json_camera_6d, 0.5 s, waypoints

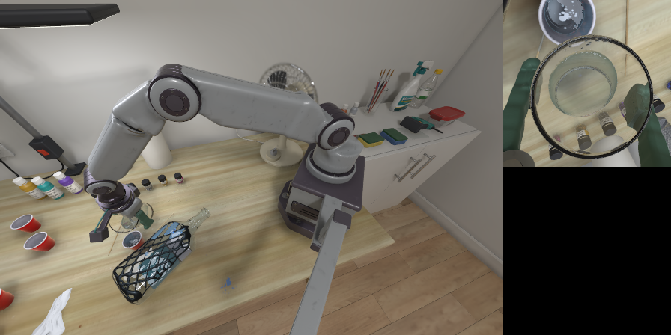R -357 146 503, -27 56 78, -91 -41 -2, 87. Camera 548, 0 -70 -71
{"arm": {"position": [-0.357, 0.146, 0.503], "rotation": [-0.314, 0.717, -0.623, -0.911, -0.413, -0.016], "gripper": 0.087}}

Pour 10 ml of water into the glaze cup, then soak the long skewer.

{"arm": {"position": [-0.344, 0.135, 0.493], "rotation": [0.289, 0.816, -0.501, -0.942, 0.149, -0.300], "gripper": 0.055}}
